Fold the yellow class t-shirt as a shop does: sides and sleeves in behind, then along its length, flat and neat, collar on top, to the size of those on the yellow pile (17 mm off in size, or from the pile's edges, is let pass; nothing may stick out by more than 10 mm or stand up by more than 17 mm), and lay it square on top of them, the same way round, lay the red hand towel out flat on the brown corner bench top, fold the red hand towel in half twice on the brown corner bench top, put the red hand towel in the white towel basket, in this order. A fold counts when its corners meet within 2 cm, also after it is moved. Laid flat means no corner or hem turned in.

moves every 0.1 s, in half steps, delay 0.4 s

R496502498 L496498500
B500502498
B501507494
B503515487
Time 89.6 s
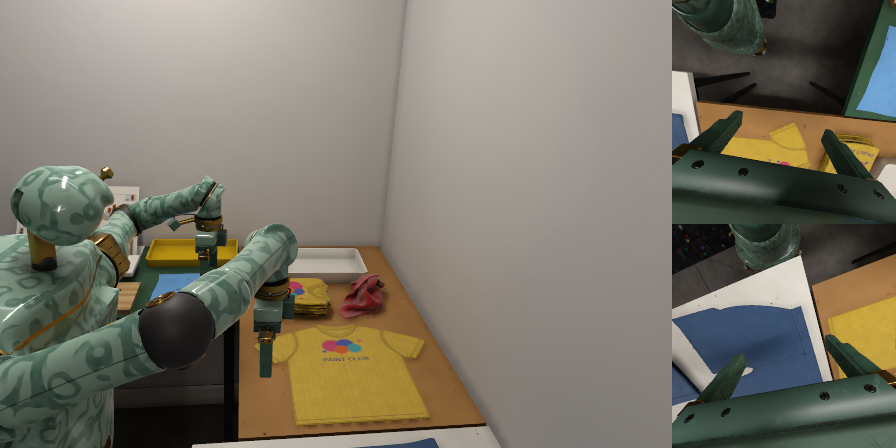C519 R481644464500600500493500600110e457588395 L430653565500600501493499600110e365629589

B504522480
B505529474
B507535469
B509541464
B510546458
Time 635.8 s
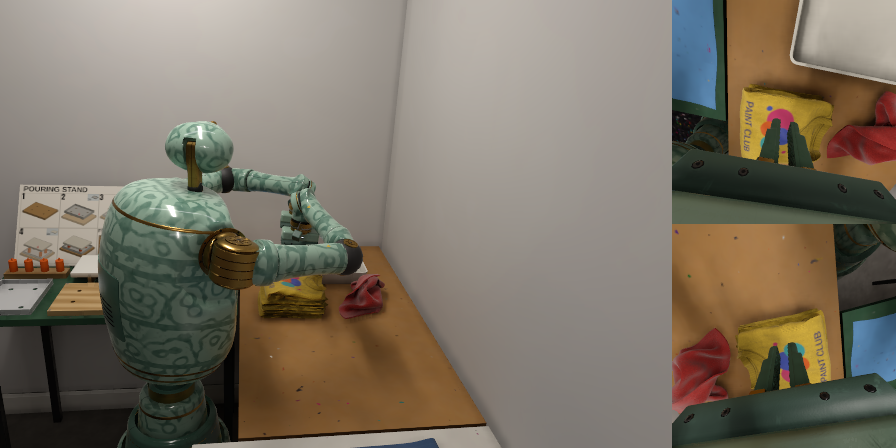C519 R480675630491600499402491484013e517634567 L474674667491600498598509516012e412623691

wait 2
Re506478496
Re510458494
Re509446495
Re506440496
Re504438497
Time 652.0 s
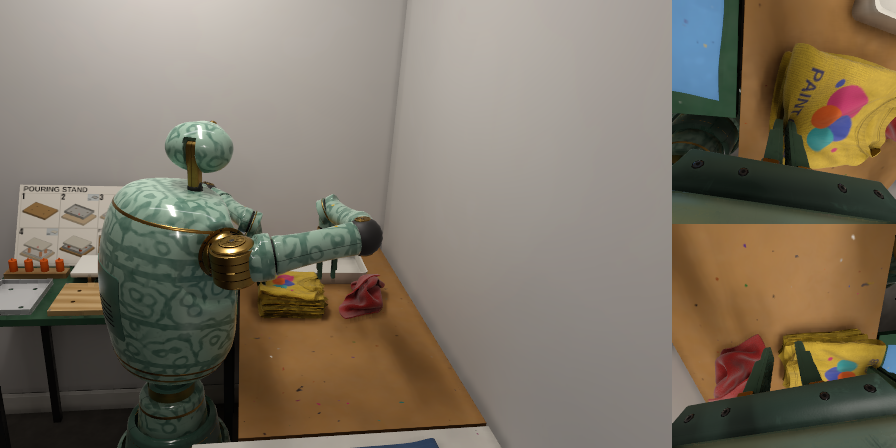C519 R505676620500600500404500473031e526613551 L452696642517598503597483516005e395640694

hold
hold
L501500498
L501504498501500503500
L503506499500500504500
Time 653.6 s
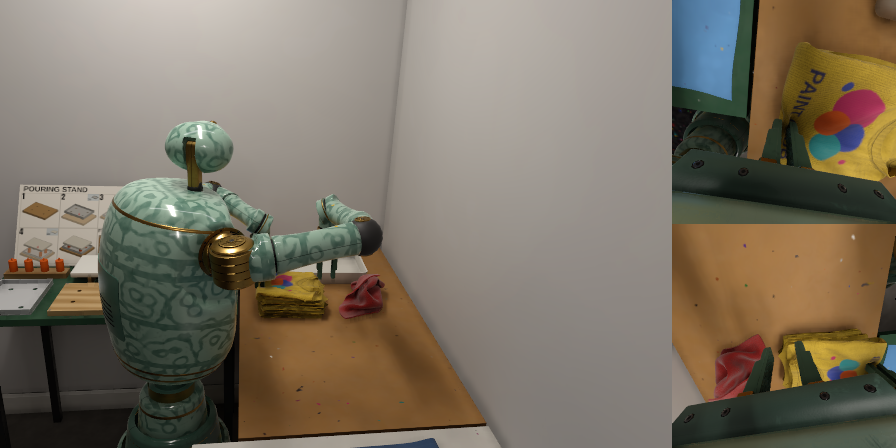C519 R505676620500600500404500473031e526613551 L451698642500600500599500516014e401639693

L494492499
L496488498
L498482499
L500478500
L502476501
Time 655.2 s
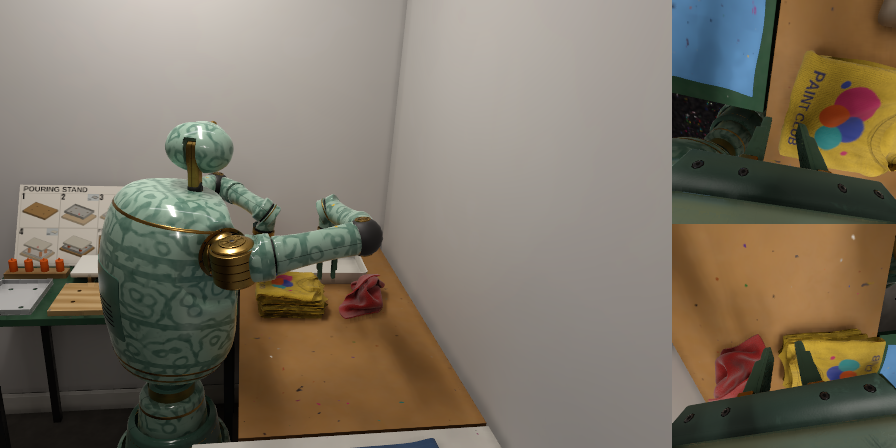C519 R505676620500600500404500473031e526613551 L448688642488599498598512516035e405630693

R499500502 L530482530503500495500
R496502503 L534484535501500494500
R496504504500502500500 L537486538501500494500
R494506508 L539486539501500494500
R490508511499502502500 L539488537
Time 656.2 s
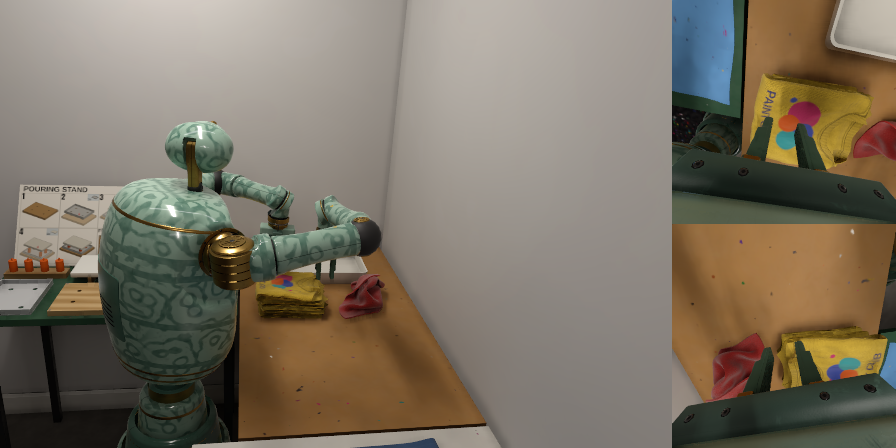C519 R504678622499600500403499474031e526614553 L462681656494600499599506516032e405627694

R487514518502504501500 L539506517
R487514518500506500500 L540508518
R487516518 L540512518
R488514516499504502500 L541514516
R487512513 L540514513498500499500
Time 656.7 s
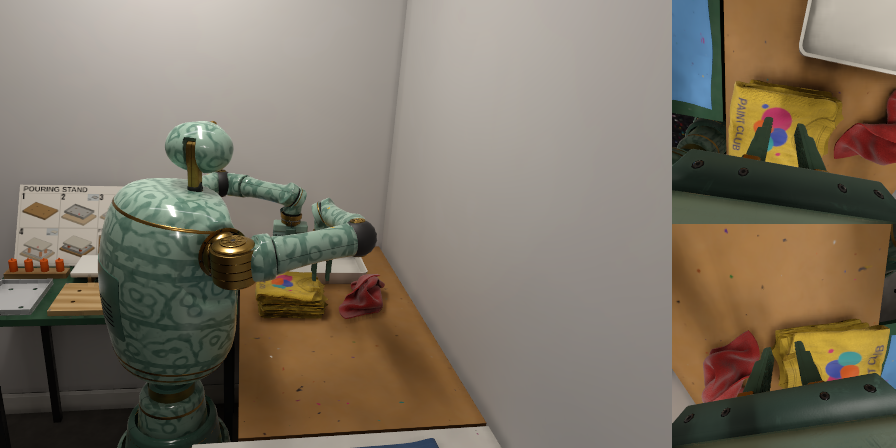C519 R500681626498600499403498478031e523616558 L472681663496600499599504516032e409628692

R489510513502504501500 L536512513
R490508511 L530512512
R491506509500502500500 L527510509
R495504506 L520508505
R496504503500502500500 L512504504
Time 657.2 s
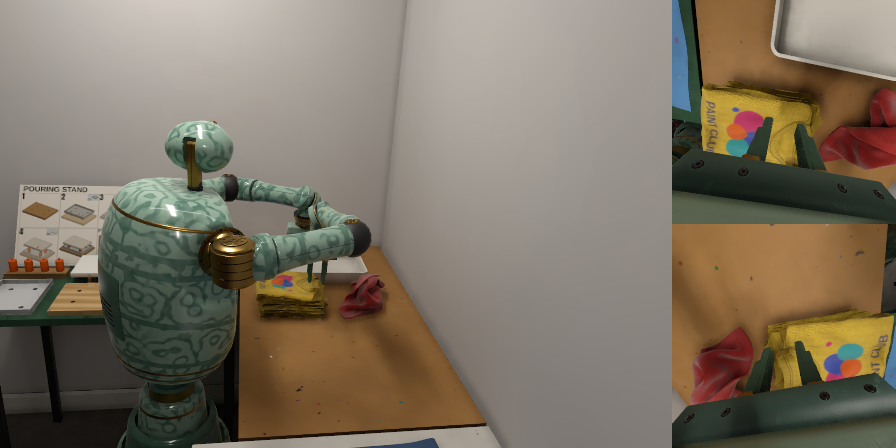C519 R497685631497600499402497482031e520619563 L484684668496600499599504516032e417630688

R497502501
hold
hold
R498500499 L500502500
R499504497 L503506499
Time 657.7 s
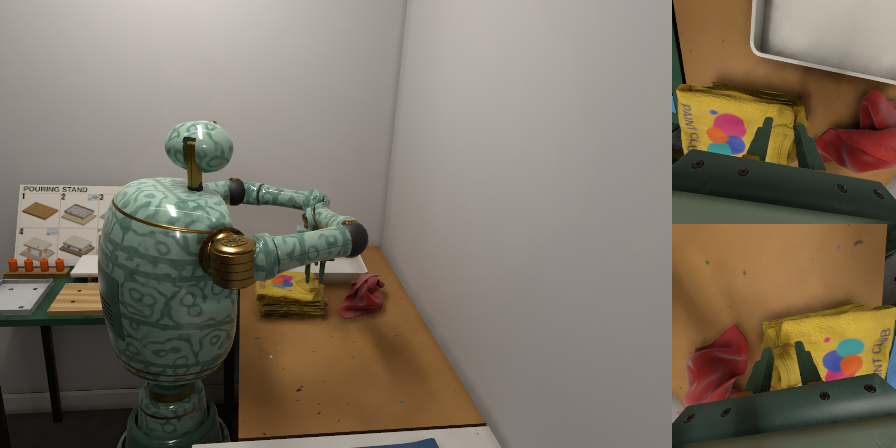C519 R495687633497600499401497484031e519621565 L490687671496600499599504516032e422632686

R498510495 L505510498
R499514493 L505512498
R499516493 L505516498
R499516493 L505516498
R498516495 L504516497
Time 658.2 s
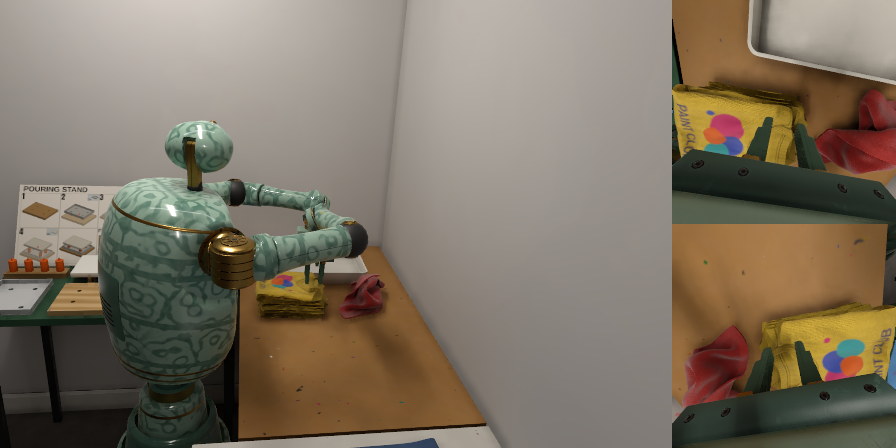C519 R495688633497600499401497484031e519621565 L491688671497600499599504516032e422633685

R499516497 L504516497
R499514497 L501516498
R499514497 L500516500
R498516499 L498516499
R500518500 L498514499
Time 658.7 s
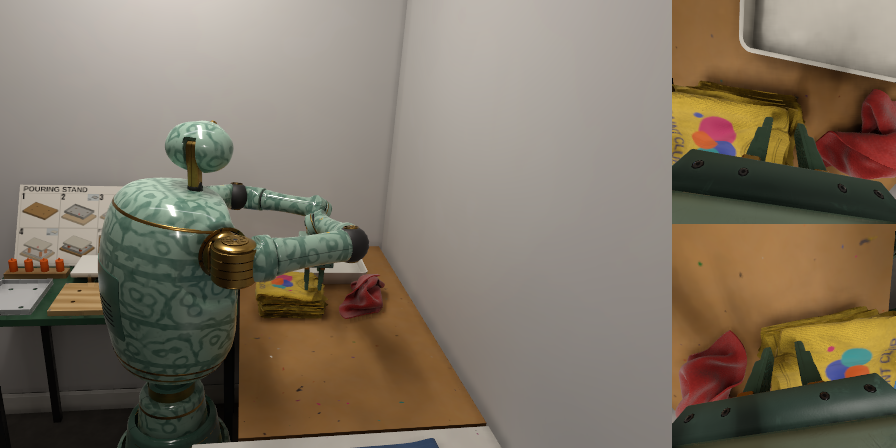C519 R495693631497600499401497484031e520624564 L492692670496600499599504516032e424635684

R500516500 L498514499
R500512500 L500512500
R498510499 L500510500
R498506499 L500506500
hold
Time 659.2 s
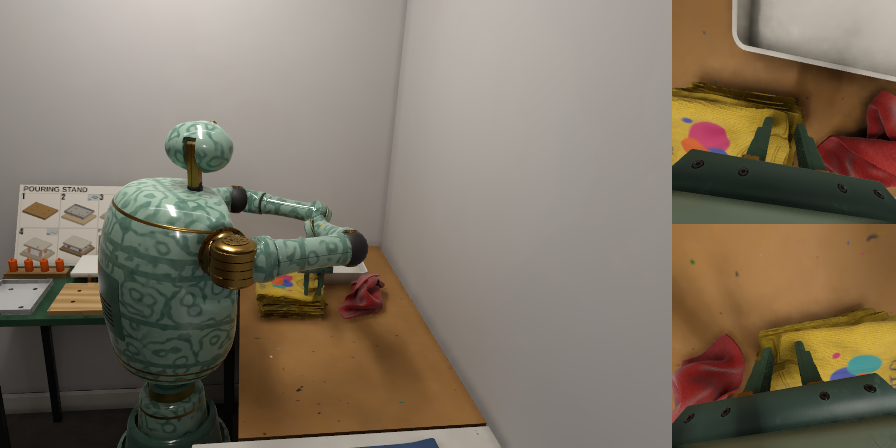C519 R495698631497600499401497484031e519627565 L492697670496600499599504516032e424639683

hold
R498500499500500500495 L498498499501500498495
R496500498501500498490 L496498498500500496490e491510505
R495500497 L494498499500498496500
R494498499501500498495 L492498498502498496493
R494498499 L495498497502500496500
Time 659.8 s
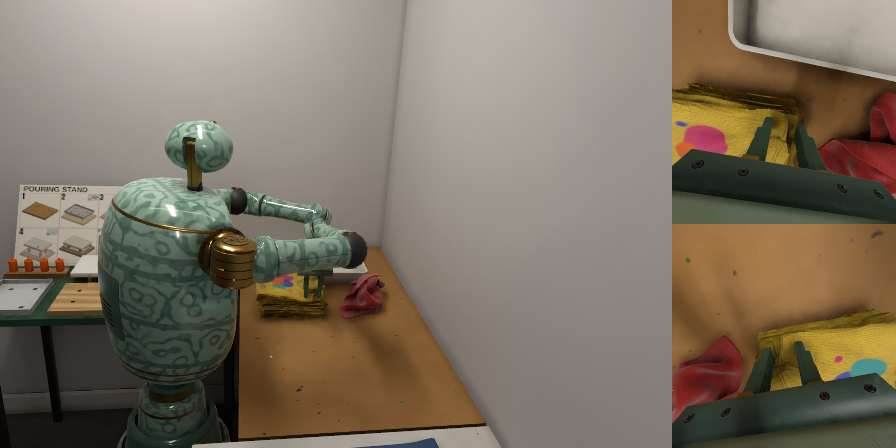C519 R495699631497600499401497484031e519628565 L492699670497600499599504516032e424639683

R494500499500500500496 L494500499501500498497
R494500499 L494500499
R494500499500500500497 L494500499500500500497
R495498497
R496498498500500500497 L496500498500500500497
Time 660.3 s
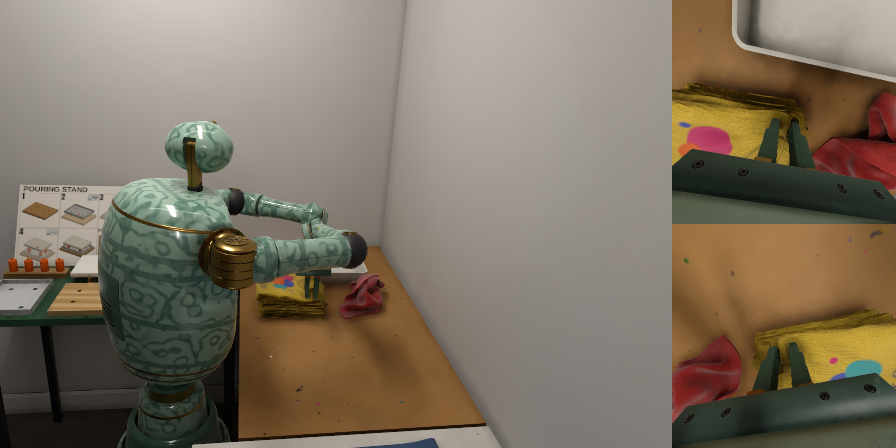C519 R494699631498600500401498484016e519628565 L491698670500600500599500516015e421641684

R496500498 L495500497
R496500500 L494500499
R496500500
R494500499 L496498500
hold
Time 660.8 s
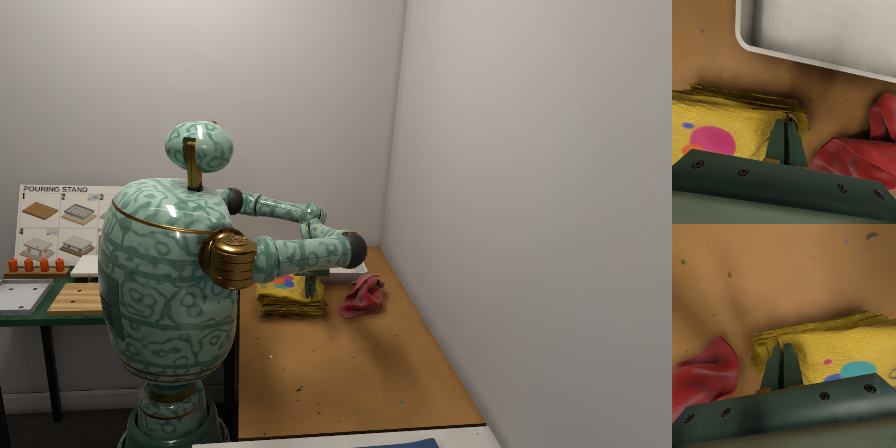C519 R492699631498600500401498484003e519628565 L490698670500600500599500516003e420641685

hold
L498500499
L498500499499500502500
R500496500499500502500 L498496499498500504500
R502492501499500506500 L500492500499500506500
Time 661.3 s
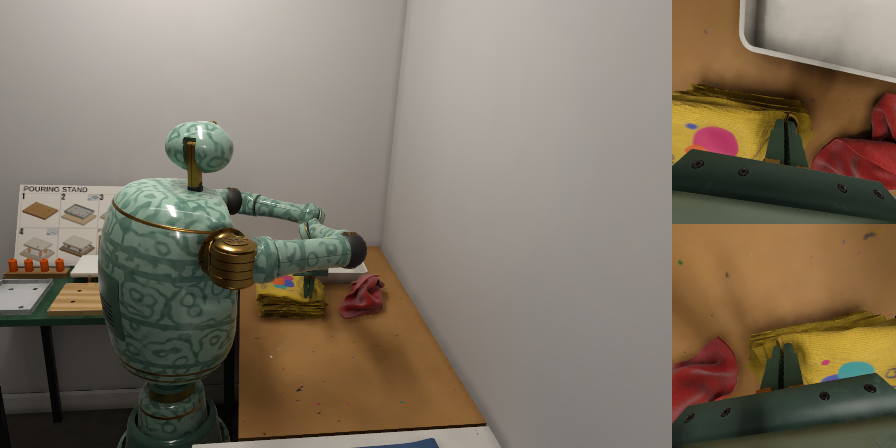C519 R491699631498600500401498484003e519628565 L489698670500600500599500516003e419641686

R504488502499500511500 L502490501499502511500
R504486500498500513500 L503490499497502514500
R506486501498500513500 L504490500497500514500
R505490503499500511500 L504492500498500513500
R505494503498500508500 L504494500499500511500
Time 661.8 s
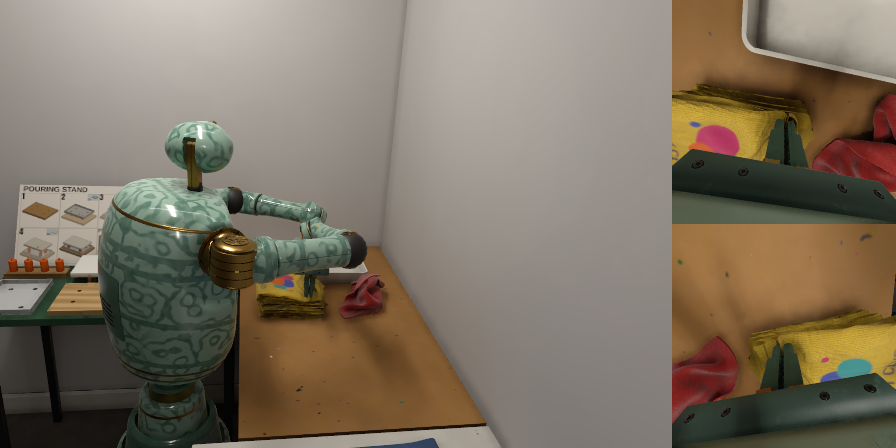C519 R492698631494600499401493484003e519628565 L489697670495600499599505516003e422639684

R507496504499500506500 L504496500500500509500
R507498504499500506500 L504498500499500506500
R508500502499500506500 L505500503499500506500
R507500504499500506500 L506500501499500506500
R509500504499500506500 L506500501499500506500
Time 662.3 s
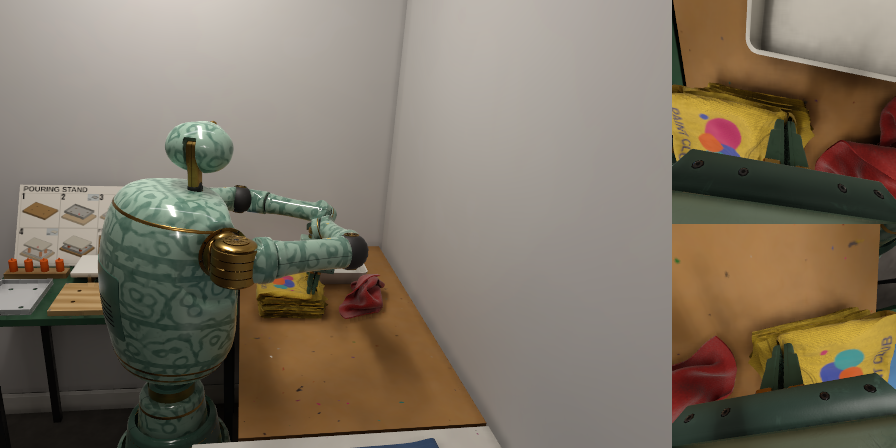C519 R493696632485599498402485484003e520629564 L490695670485599497597516516003e427637681

R512500504499500506500 L508500502499500506500
R510500503499500506500 L508500502500500504500
R510500503 L508500502500500504500
R509500504499500502500 L506500501
R507498504498500504500 L504500500499502502500
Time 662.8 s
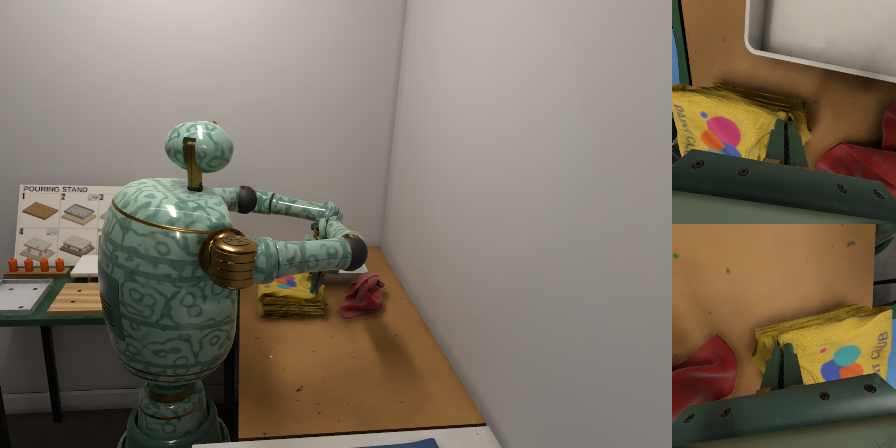C519 R496696633479598497404479484003e519630564 L492695671479598496596522516003e432636678

R505498503 L504500500499502502500
L504500502501500503500
R503500499502500501500 L502498501
hold
hold
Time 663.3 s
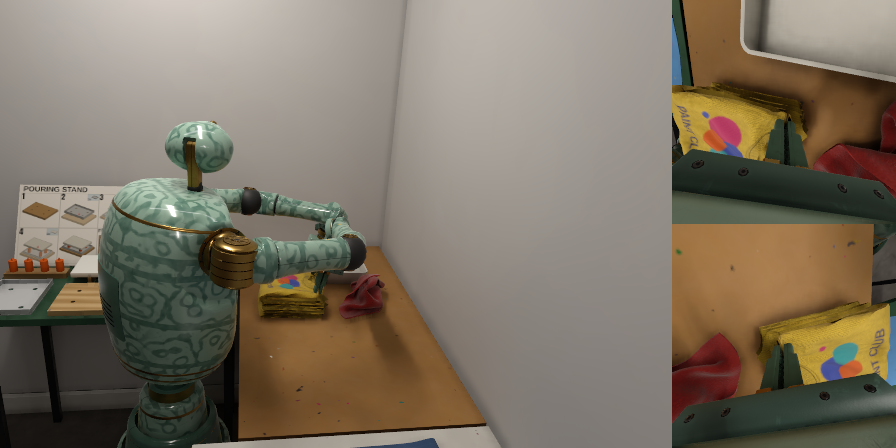C519 R498696634475597496404475485003e519630565 L494696672475597496596525515003e436636675

hold
R500502500 L500502500
R500504500499500497500 L500504500499500497500
R502506501501500494500 L502506501501500494500
R504506502502500492500 L504506502502500492500
R504506500501500489500 L504506500501500489500
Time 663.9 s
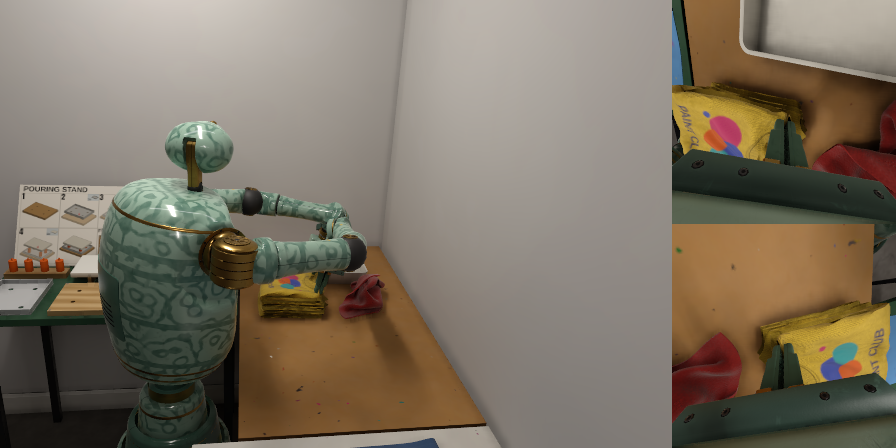C519 R499696634475597496405474485003e519630565 L495696672475597496595526515003e437636673

R504504500501500489505 L504506500501500489505
R504502500502500487500 L504504502502500487500
R504502500503500486507 L505500503503498486508
R506500501503500486500 L506498501503498486500
R506498501504500484511 L506498501502500483510
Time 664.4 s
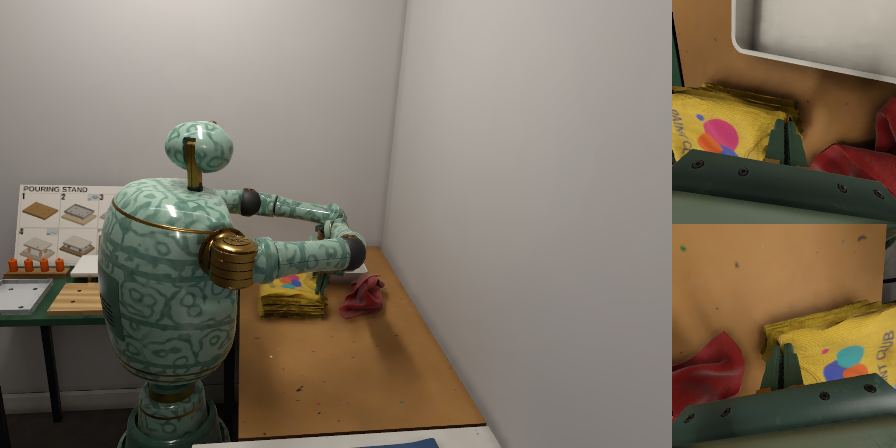C519 R500698634480598497403480484003e519630565 L496697672480598497597520515003e435637675

R509498500504500479500 L508498502504500479500
R511498501502500479507 L510496503504500478508
R509496500503500481500 L511496501503500481500
R509494500503500486500 L509496500501500485500
R507492499502500492500 L506492501
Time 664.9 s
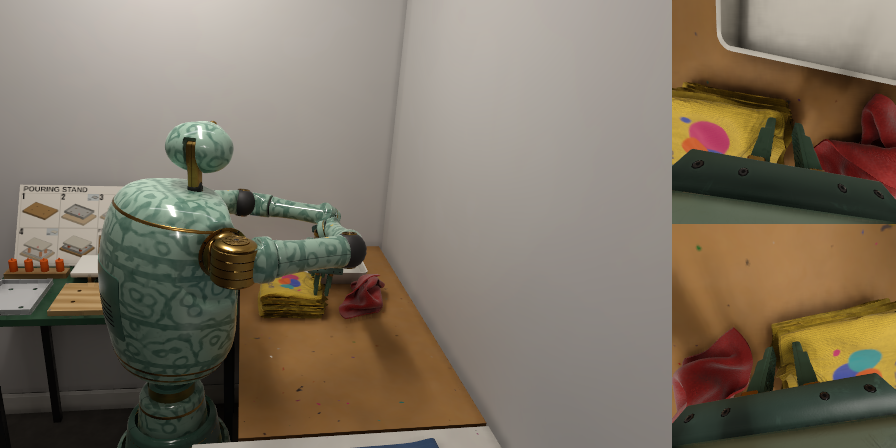C519 R502699635493600499402493484025e519628566 L497698673493600499599507516025e430639679

R502488501 L502486501
R502480501 L503480499
R501476498 L501476498
R501474498 L501474498
R498474499 L498474499
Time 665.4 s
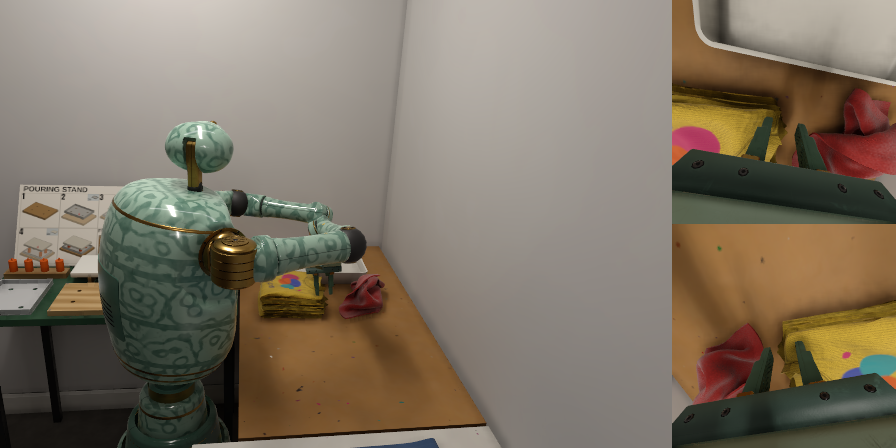C519 R504697635508600501402508484032e518625566 L500697673508600501598492516033e424641683

R496474500 L496474500
R492476498499500502496 L492476498501500503495
R487476496498500504500 L486476497500500504500
R480476495499500506493 L478476496499500506495
R473474496498500508500 L471474495498500508500
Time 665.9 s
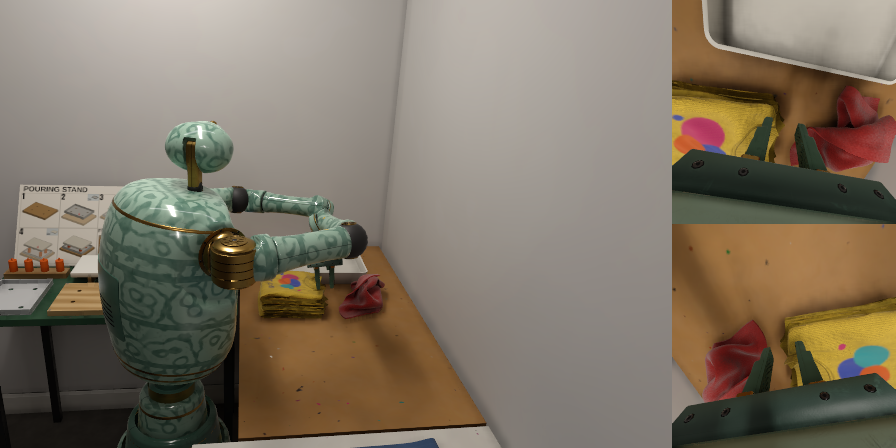C519 R504692635508600501402508484032e519621566 L500691673508600501598492516033e425638683

R470474494498500508495 L467472495498500508495
R466474492499500511500 L463474493499500511500
R464476491498500513495 L463474493498500513494
R464478491497500510500 L462476490498500513500
R463478493497500510496 L462476492499500511497
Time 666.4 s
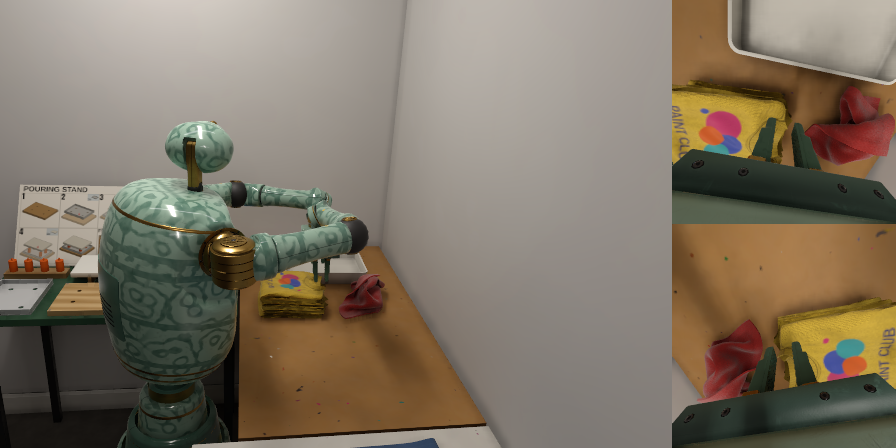C519 R500684634503600500401503484018e519618566 L495684672503600500599497516019e422632686

R465480494499500511500 L463478493497502510500
R470480494499500511500 L467480495497502510500
R474484494498500508500 L471484495499500511500
R476486495498500508500 L476486495498500508500
R482490496 L482490496499500506500
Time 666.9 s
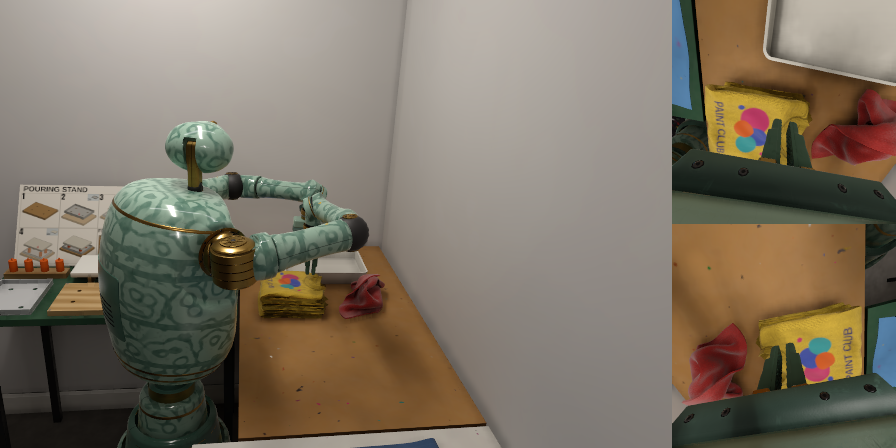C519 R491679632495600499401494484008e519616565 L486678670494600499598506516009e419627688

R490494497498500504503 L488494496500500504503
R496498500499500502503 L495498497499500502503
R498500499500500500496 L498498499500500500497
hold
hold
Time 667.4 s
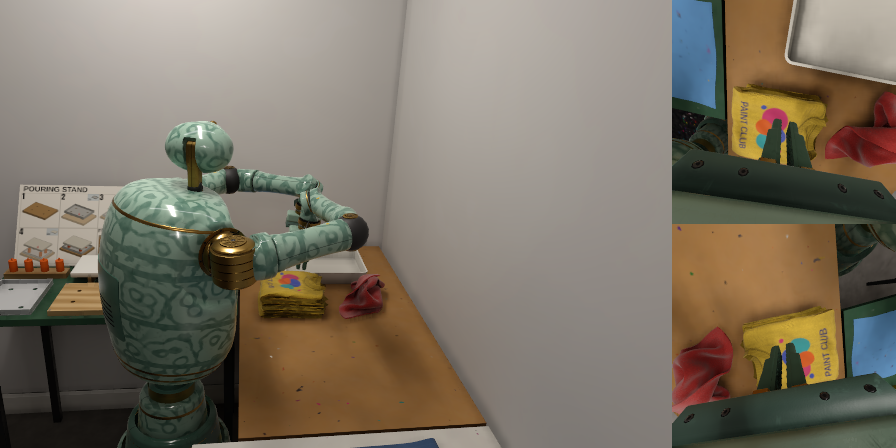C519 R484675631487599498402487484008e519616565 L478674669487599498598513516009e417623689

hold
hold
hold
R494500499 L494502499
R487504500499500502500 L486504497499500502500
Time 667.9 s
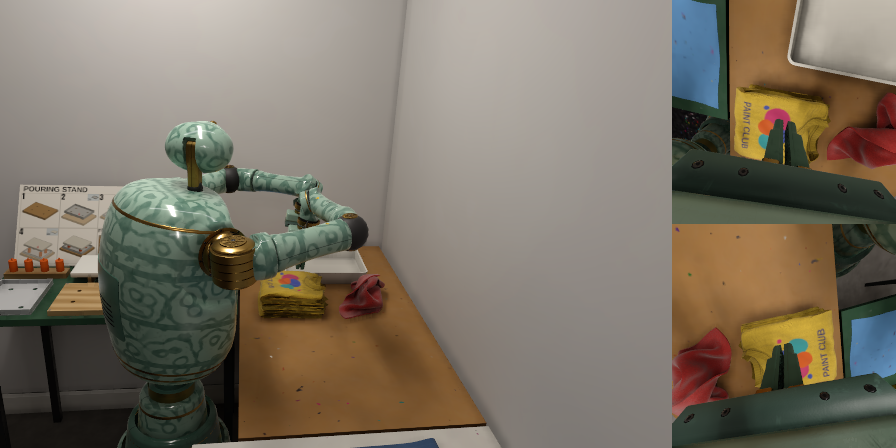C519 R484675631487599497402486484003e519616565 L478674668486599498598514516005e417622689

R475508501500500504500 L476508495
R466512501499500506500 L470512494498500504500
R459516502499500506500 L461516494500500504500
R454518504499500506500 L454518493500500504500
R449520504499500506500e488540516 L451520491499500506500
R447524503499500506500e486564515 L449522490499500506500
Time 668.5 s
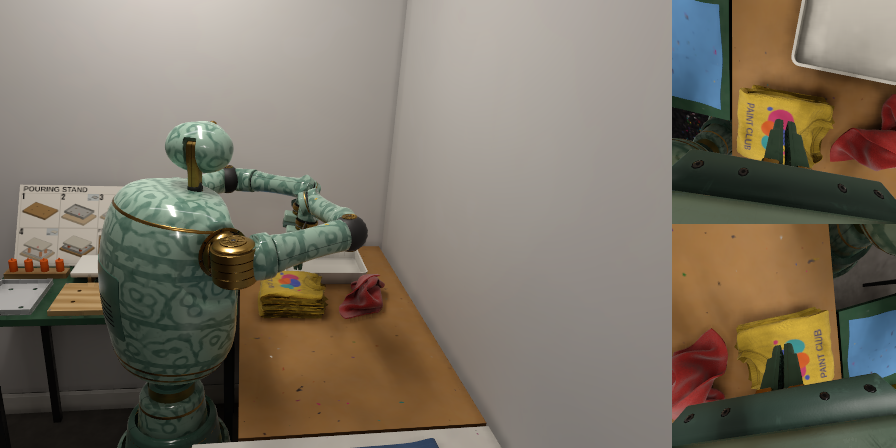C519 R481676631485599497402485484003e518617566 L475675668485599497598515516005e415623690

R448526501498500508500e481576515 L451524491499500506500
R452526503498500508500e479570512 L453524492499500506500
R456526503499500506500e477558511 L457526492499500506500
R463526502500500504500e479548507 L463526493
R473524500500500504500e485536504 L476524495498500504500
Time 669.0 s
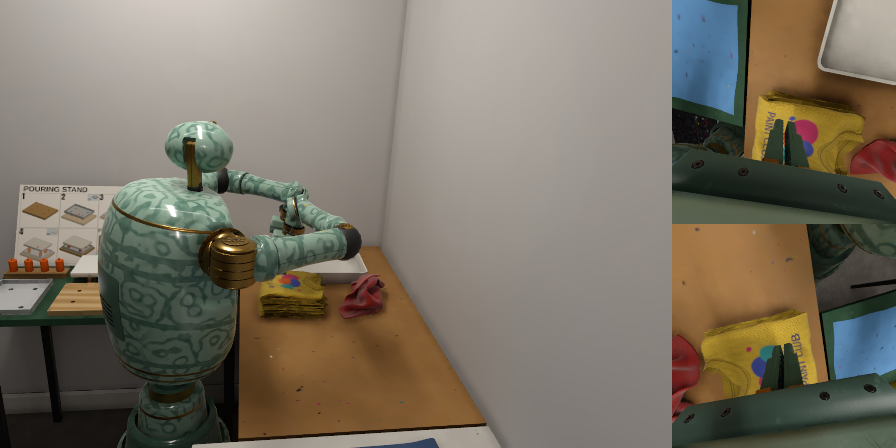C519 R467682632478598496404478485003e514631572 L462681665480598496597520516005e405626694

R482524500e488530501 L484522496
R491526500e494522499 L492524498
R498526499 L498526499
R501528498 L501528498
R501530498 L499530497
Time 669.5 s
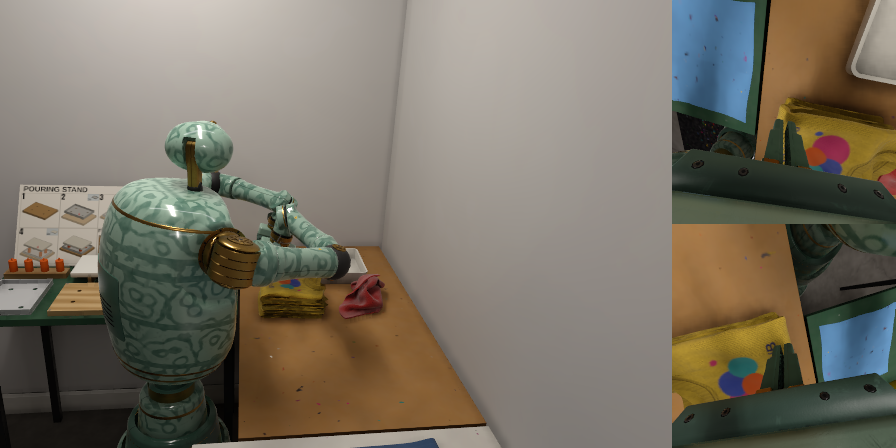C519 R458688632473596495405473485003e509642573 L453688664477597495596524515005e401629695

R500528500 L498528499
R500524500 L500524500500500500497
R498518499 L500518500
R500514500 L498512499500500500507
L498508499
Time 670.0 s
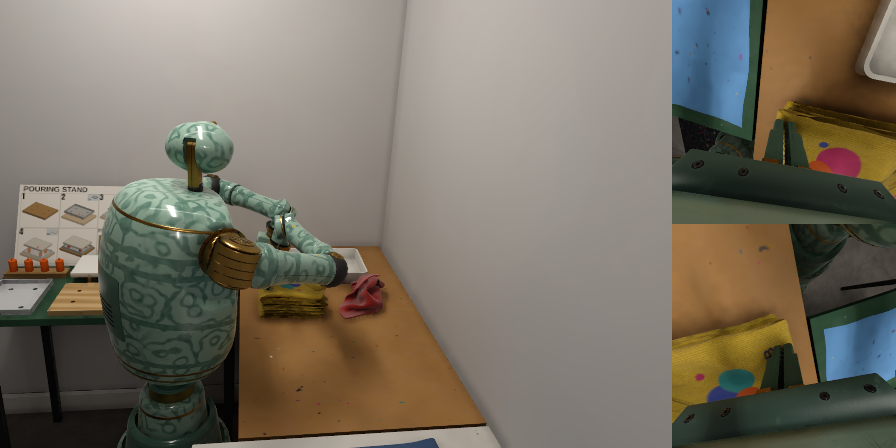C519 R457696632473596495405473485003e508647573 L452695663476597495596524515005e400633694

hold
hold
R501510498
hold
hold
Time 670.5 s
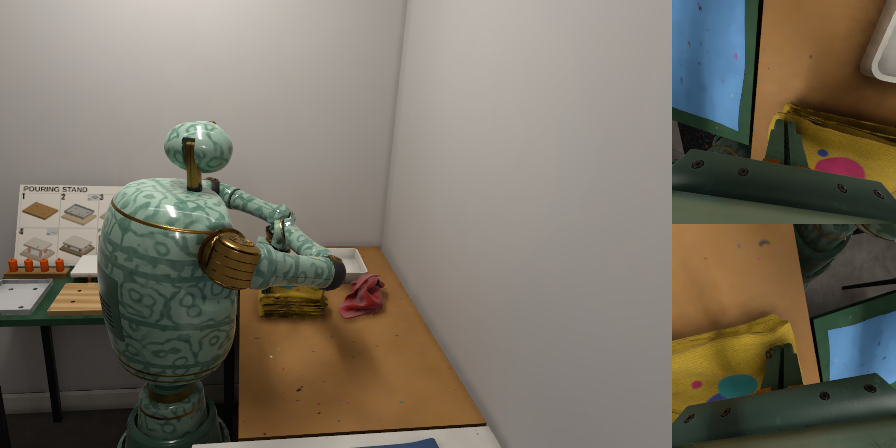C519 R457699633473596495405473485003e507649573 L451699663476597495596524515004e400636694

R501500498 L503496499
R501490498499500502500 L503486499
R504476497 L501472498
R503462495499500502500 L500462496
R501462494 L500464496
R501474494499500502500 L500474496
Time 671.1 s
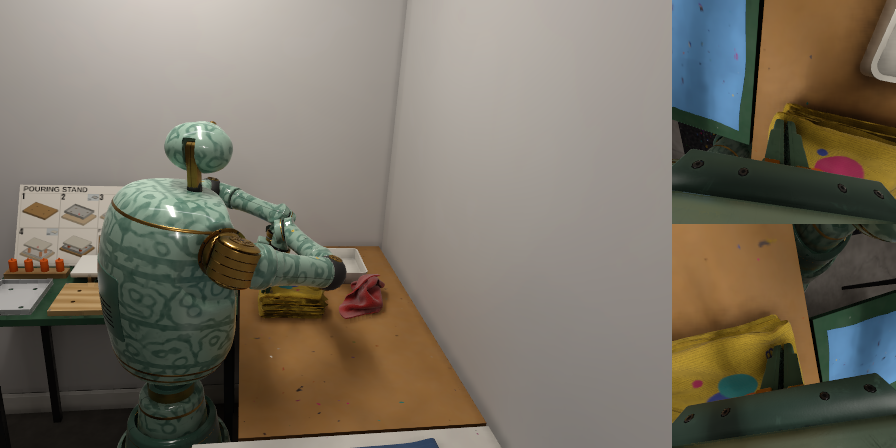C519 R457698633473596495405472485003e508649572 L452698663476597495596525515004e400635694

R501486489 L502486487
R502496483 L504494479
R504500479e507512486 L506498479
R503500481e505516485 L505500480
R502504487 L504506488
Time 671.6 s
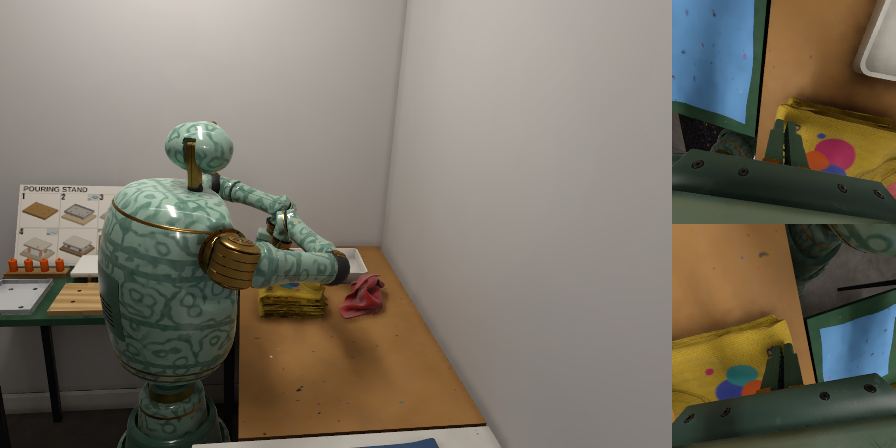C519 R458691631471596495406471485003e509645572 L452690662476597495596524515004e401630695

R501512494 L501512494
R499520497 L499518497
R498524499 L499524497
R498526499 L499528497
R499526497 L501526498
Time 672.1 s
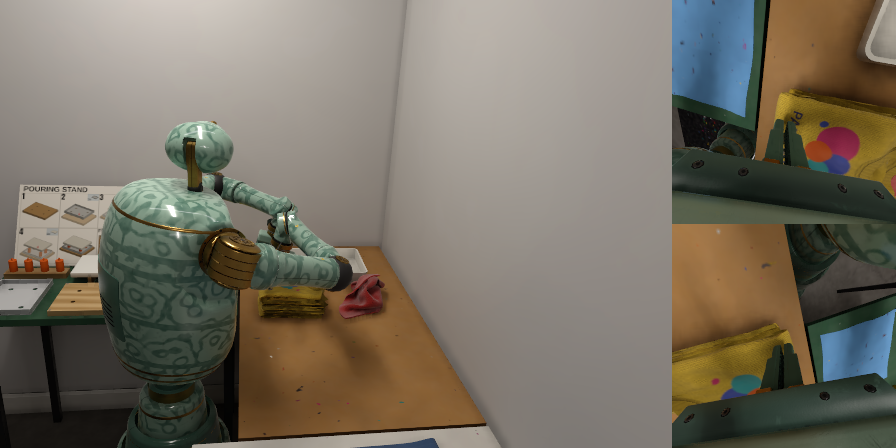C519 R458692627471596495406471485003e511647569 L453691658476597495596525515004e404630694

R501520498 L500520500
R500514500 L500514500
L498508499
hold
hold
